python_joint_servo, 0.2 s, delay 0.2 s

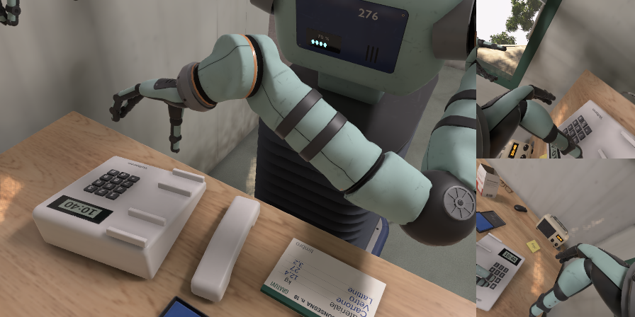R joints 157 102 -111 121 -113 90 -158, 497 -301 315, 0 0 -100, 100 0 0, 81, tips 13 -10 103, 18 89 104, 3 90 105. L joints 80 17 -50 105 68 -73 28, 463 -183 139, 23 -28 -93, -13 94 -32, 81, tips 13 11 103, 18 -89 104, 4 -90 105. Torso joints 115. Camera 797 179 513, -64 -38 -67, -53 85 3
right.servo_j([2.735, 1.783, -1.932, 2.109, -1.967, 1.562, -2.754])
right.gripper.move(0.081)
right.move_thumb(0.013, -0.010, 0.103)
right.move_index(0.018, 0.089, 0.104)
right.move_middle(0.003, 0.090, 0.105)
left.servo_j([1.403, 0.301, -0.872, 1.841, 1.195, -1.280, 0.489])
left.gripper.move(0.081)
left.move_thumb(0.013, 0.011, 0.103)
left.move_index(0.018, -0.089, 0.104)
left.move_middle(0.004, -0.090, 0.105)
torso.move(0.115)

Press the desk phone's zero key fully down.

finish()
